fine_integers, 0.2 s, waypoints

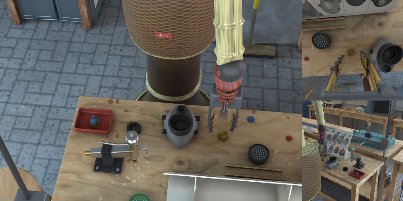R 477 246 73, 0 0 -100, 5 -100 0, 52. Camera 1411 261 1405, -59 -15 -79, -21 98 -4
47657,24589,7331,31360,847,-61,5174

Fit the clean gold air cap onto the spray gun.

47638,24570,6873,31435,985,4,5174
